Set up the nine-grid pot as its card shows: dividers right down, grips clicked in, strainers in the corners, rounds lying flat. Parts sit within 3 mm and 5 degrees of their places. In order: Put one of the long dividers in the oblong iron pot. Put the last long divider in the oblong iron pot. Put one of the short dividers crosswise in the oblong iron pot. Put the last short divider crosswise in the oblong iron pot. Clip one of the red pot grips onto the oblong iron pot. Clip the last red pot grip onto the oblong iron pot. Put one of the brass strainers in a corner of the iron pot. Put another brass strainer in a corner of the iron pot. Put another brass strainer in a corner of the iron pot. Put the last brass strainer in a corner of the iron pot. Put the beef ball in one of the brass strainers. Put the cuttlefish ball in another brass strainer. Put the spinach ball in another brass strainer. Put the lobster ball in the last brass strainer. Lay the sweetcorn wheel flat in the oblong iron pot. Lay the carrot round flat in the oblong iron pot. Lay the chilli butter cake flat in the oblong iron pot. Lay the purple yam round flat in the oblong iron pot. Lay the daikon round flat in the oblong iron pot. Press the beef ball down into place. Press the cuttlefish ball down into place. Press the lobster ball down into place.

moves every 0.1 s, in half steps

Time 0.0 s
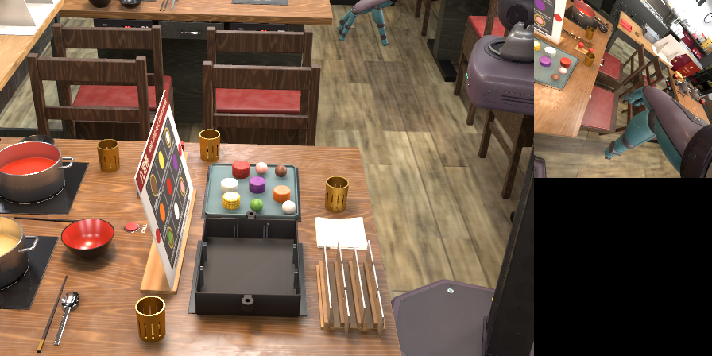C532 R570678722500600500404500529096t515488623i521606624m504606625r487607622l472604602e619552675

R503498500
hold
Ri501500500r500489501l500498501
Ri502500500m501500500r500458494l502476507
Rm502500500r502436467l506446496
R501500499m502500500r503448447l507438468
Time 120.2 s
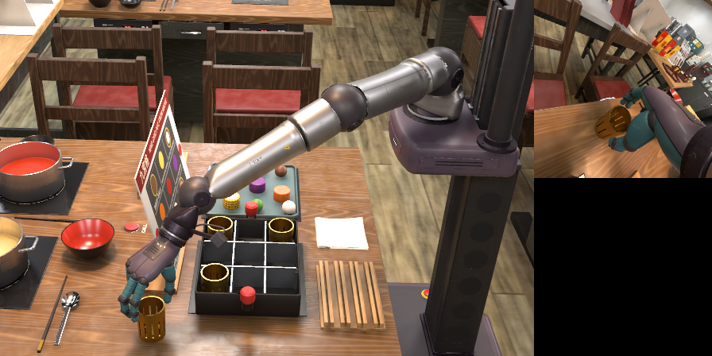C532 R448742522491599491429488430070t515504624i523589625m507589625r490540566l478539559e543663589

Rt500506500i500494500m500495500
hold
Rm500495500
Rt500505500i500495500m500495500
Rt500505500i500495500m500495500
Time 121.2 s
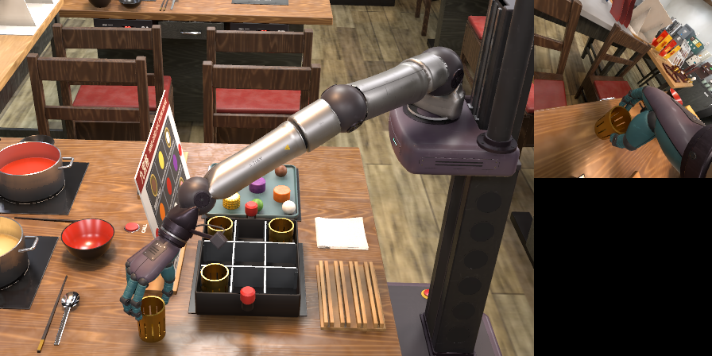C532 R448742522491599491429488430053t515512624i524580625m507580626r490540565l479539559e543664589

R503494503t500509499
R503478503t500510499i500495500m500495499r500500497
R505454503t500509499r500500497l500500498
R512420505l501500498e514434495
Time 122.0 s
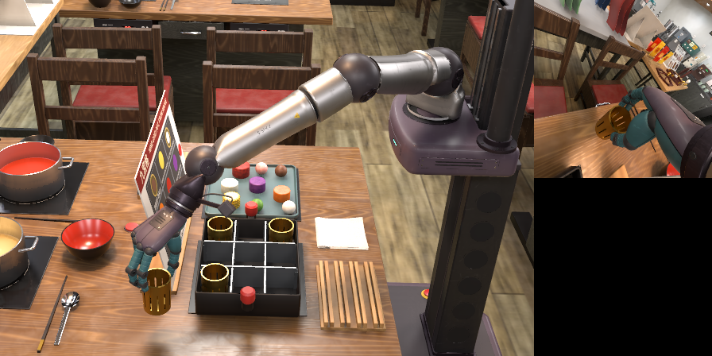C532 R453723524491599491429487430051t515513624i524580626m507580625r490540559l479540554e549643588

R596428535501476499500
R611450540501468499500
R624468545501462499500r499501499l500501498
R636482547501462499500e520394582
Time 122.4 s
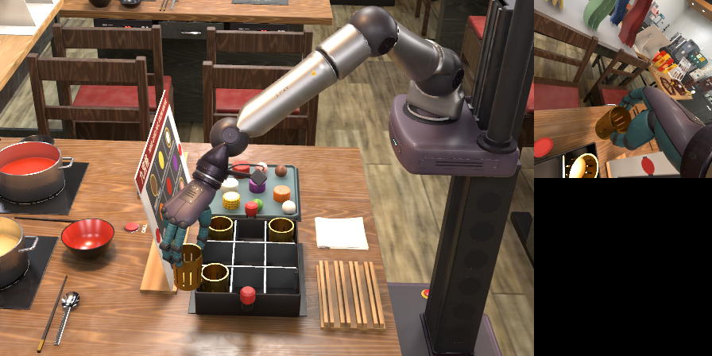C532 R467714529492599490438487423051t515513624i524580626m507580625r490541557l479541552e555621596

R640490549501464499500
R640498549500462497500r500501499
R636504547499460499500
R625510544499460499500
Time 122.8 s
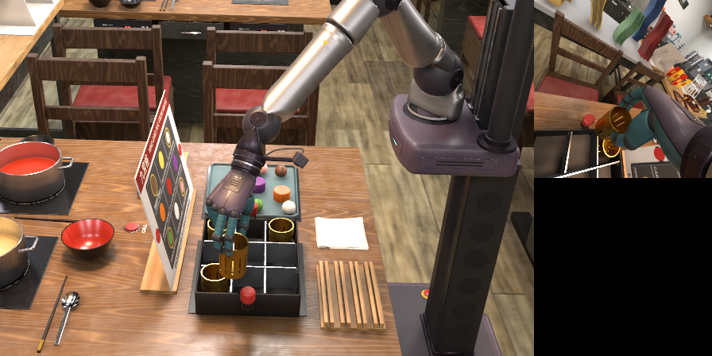C532 R491712538494599489458487410051t515513624i524580626m507580625r490542556l478542551e557607610

R614516540500464500500
R604530538501474499500
R596544535
R572552527
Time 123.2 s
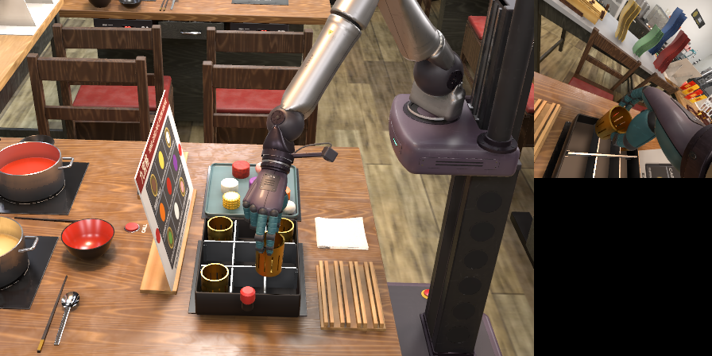C532 R508716544496599488472488405051t515513624i524580626m507580625r490542556l478542551e557603618

R546550518e466516525
R522534510
R511518506
hold
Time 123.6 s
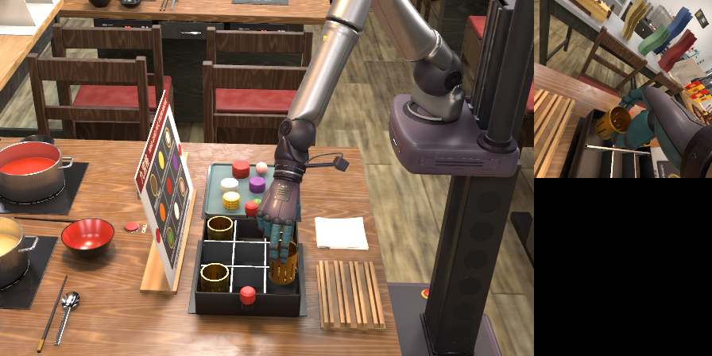C532 R514723546497599488473488404051t515513624i524580626m507580625r490542556l478542551e553605622

R504500502
hold
hold
R499514501499500499500
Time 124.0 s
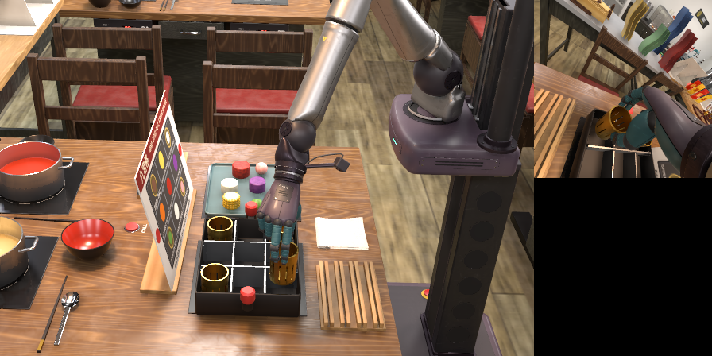C532 R514723546497599488473488404051t515513624i524580626m507580625r490542556l478542551e553605622

R497532500497500497500
R497552500
R499564501
R501562501
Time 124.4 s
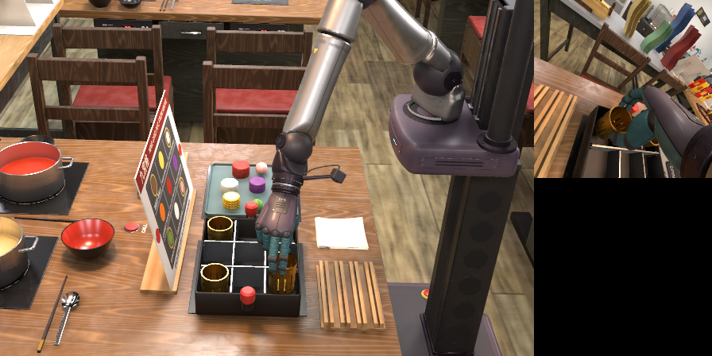C532 R513732545499599487473487405051t515513624i524580626m507580625r490542556l478542551e548610620

R501554501
R501542501
R503532503
R503520503
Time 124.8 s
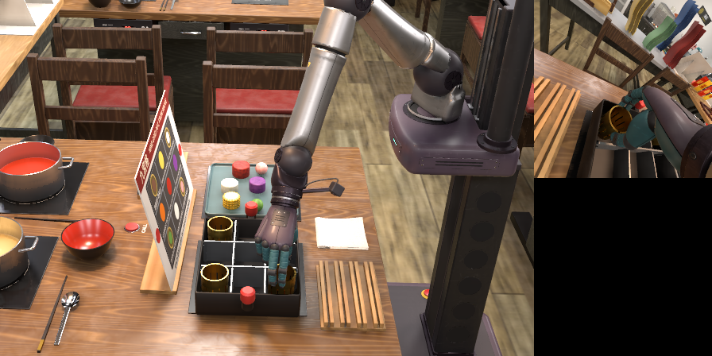C532 R513739545498599487473487405051t515513624i524580626m507580625r490542556l478542551e544615617

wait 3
Rt500507500i499496500m500497500
Rt500502500i500499500m500499500
Rt500499500i500501500m500501500
Rt500497500i500503500m500503500
Rt500495500i500505500m500505500
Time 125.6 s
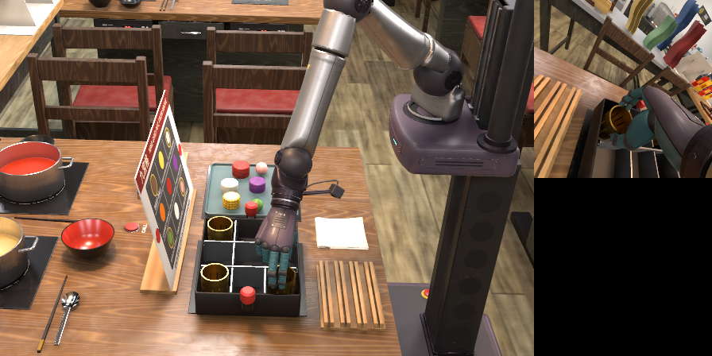C532 R513740545498599487473487405055t514511624i524582626m507582625r490542556l478542551e544616617

Rt500493500i500507500m500507500r500500503l500498504
Rt500495500i500505500m500505500r500499504l500499503
Rr500500505l501498506
Rt501497500r500500504l500499502
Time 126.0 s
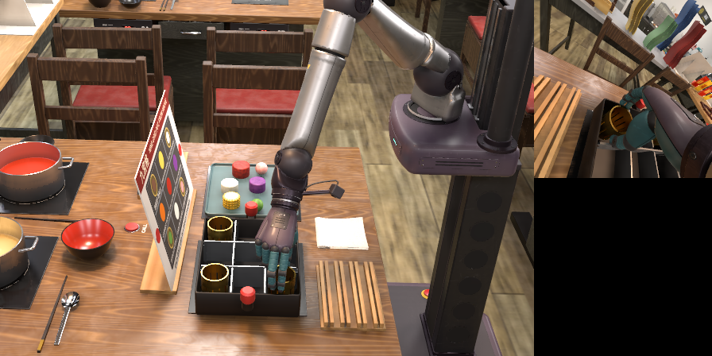C532 R513740545498599487473487405064t514508624i524588626m507587625r490542561l478540555e544616617

R503488503t501496500r500500504l500500502
R503474503r500500502l500500502
R501456501r500500502
R501444501t500499500
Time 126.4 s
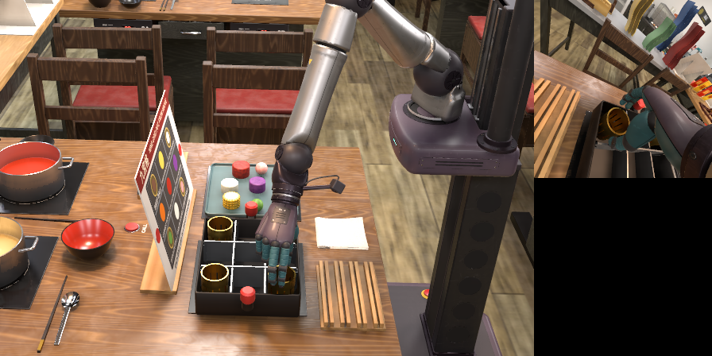C532 R513736545498599487473487405067t515505624i524588626m507587625r490542564l478540557e545614618

R501446501t500501500r500499501l500500502
R501456501r500499501
R501472501
Rr500499501l501500501
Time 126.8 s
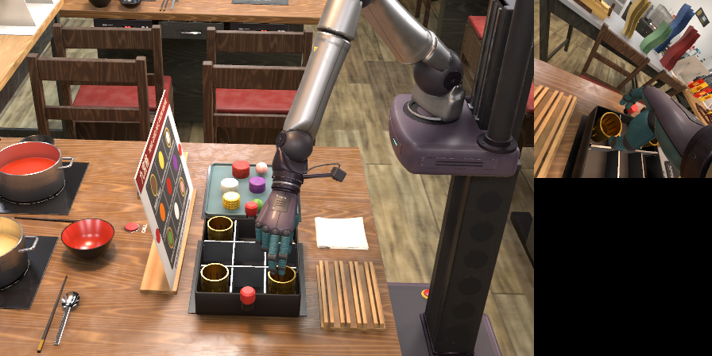C532 R513729545498599487473487405067t515506624i524588626m507587625r490541565l478540559e548610622

hold
hold
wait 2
Rt500499500i499503500m499495499
Rt499493500i496509500m498478490
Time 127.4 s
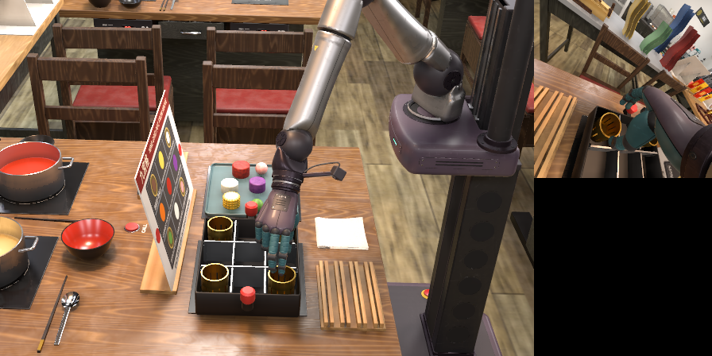C532 R513729545498599487473487405066t515505624i524589626m506585625r490540566l479540560e548609622

Rt500487500i494514499m498463472
Rt500484499i494514498m500463459
Rt500488498i497509498m499478463
Rm500492477
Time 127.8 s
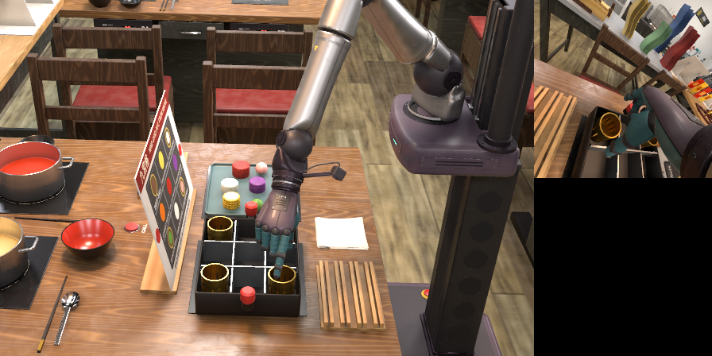C532 R513729545498599487473487405070t515489623i518605624m505544582r490540566l479540560e548609622

Ri497502499m501499490
Rm501500495
hold
hold
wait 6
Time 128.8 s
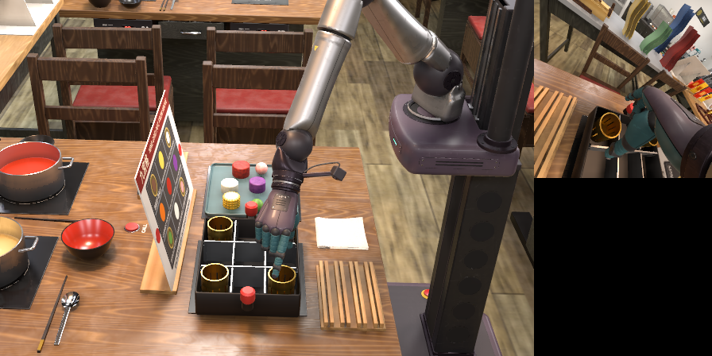C532 R513729545498599487473487405072t515487623i515606623m506544574r490540566l479540560e548609622

R502494520t500502501i500498501
R503490543t500511502i499490502
R504486577500502500500t501517502i500482502
R507488604500506500500t500515501i500485501
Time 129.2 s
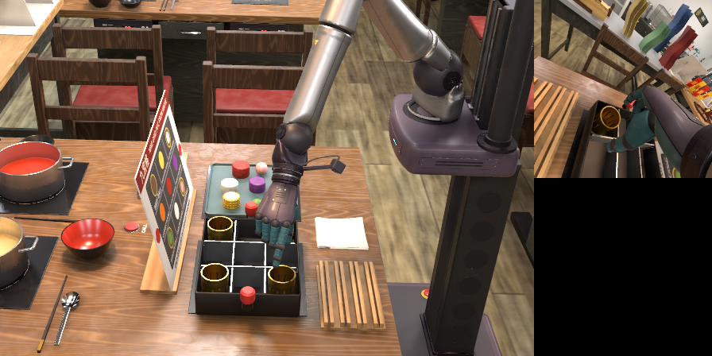C532 R513727553498599487472487405052t515500625i515592626m506544574r490540566l479540560e549607625

R507492625503514497500t500510500i500489500
R507496636506520497500t500510500i500489500
R506498639506522497500t500512500i500489500
R508498641506522497500t500505500i500498500m500500499l500500499
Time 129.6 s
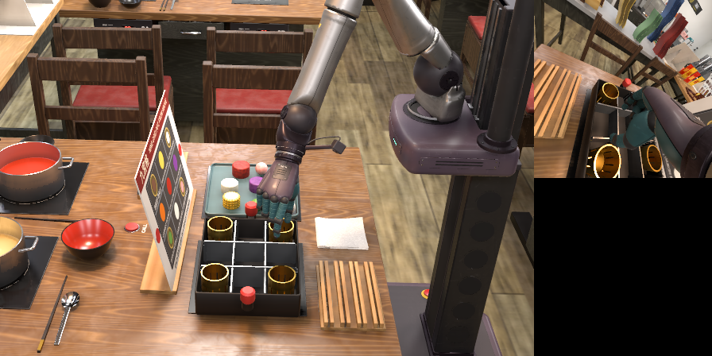C532 R514727574498599490463490408033t515513625i515579626m506544574r490540566l479540560e552601633

R509498642504520499500i500497500m499500500l500499500
R508500643504518499500t500502500i500498500m499500500
R508500643504516499500m500500501
R508500643503516497500t500504500m501500500
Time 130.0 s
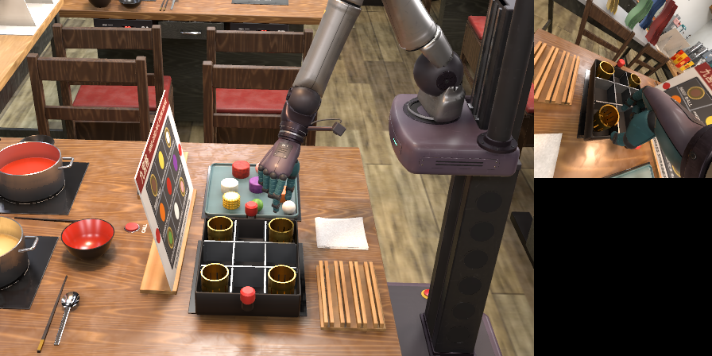C532 R514727597497600492453492412030t515515625i515578626m506544574r490540566l479539560e556597642

R508500643504518496500t500503499i500495499
R506498642504518496500t500500499i500499500
R508500641506518497500t500500499
R508500641504516499500i500502500
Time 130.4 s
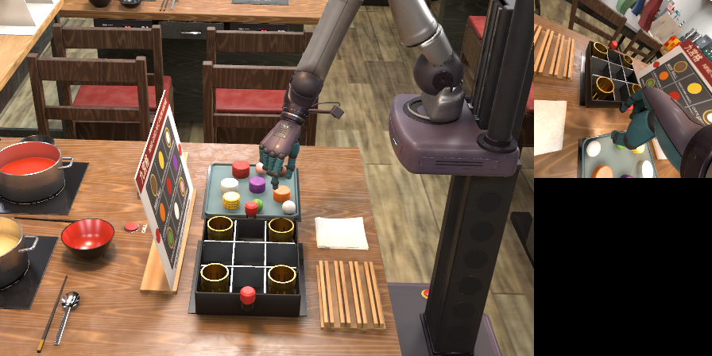C532 R515727620498600495445495417028t515516624i515576626m507544574r490540566l479539560e559595650

R508500643504516499500t500500501
R508500643504518499500
R508502643506520497500
R508506641506522497500t500501500
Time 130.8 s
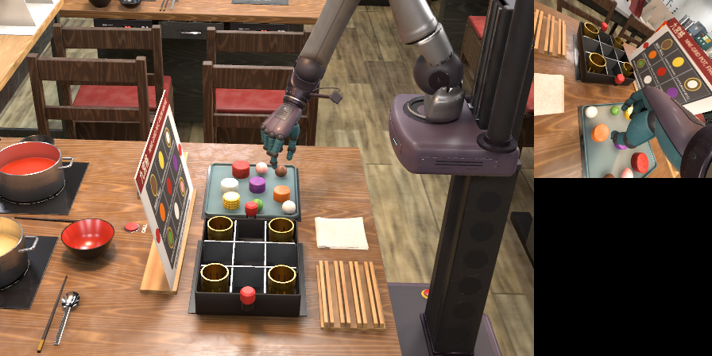C532 R515727643498600497437497423028t515516625i515577625m507544574r490540566l479539560e561594657

R506516639506522497500
R505528635503520497500
R506550621
R506566599501506499500
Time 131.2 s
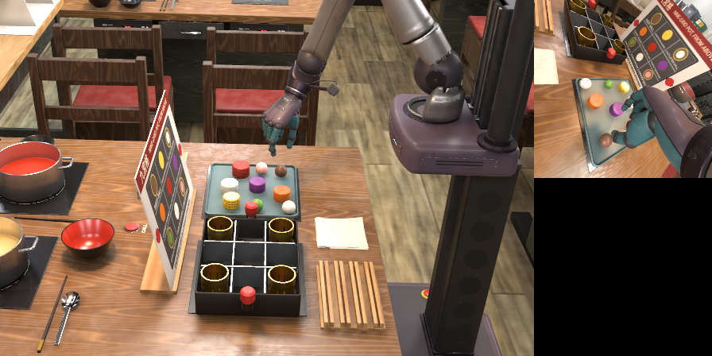C532 R515732664500600499429499429028t515517625i515577625m507544574r490540566l479539560e557598665

R506568567
R504558537
R503538516
hold
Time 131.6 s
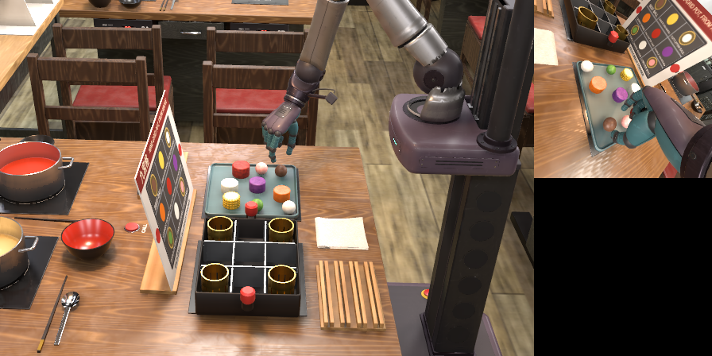C532 R516741671500600499429499430028t515517625i515577625m507544574r490540566l479539560e549606672

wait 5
R501498499
hold
R501500499
R501500499
hold
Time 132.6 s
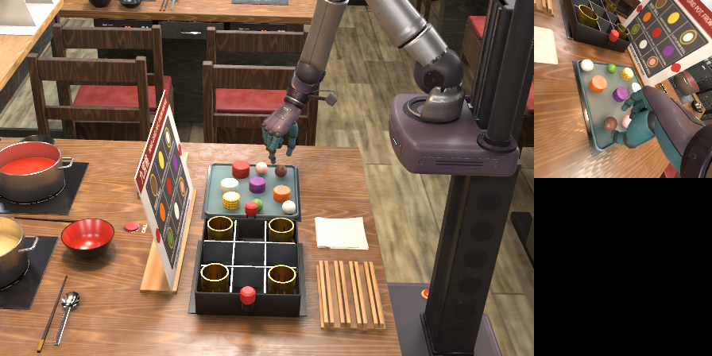C532 R516742670500600499429499430028t515517625i515577625m507544574r490540566l479539560e549606672

hold
R503514500
R501530501501502499500
R501544501
R501550501
